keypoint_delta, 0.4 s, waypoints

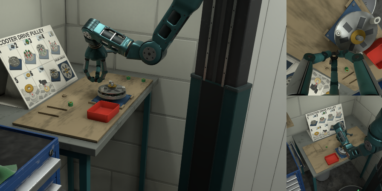R -177 498 1416, 1 100 0, -9 0 -100, 16, tips 0 -17 152, 14 8 152, -13 7 151. Base. Camera 594, 2 37 93, 100 -6 0

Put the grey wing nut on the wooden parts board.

R448558524496500487499500517t500515492i482489489m516491491 B500500500
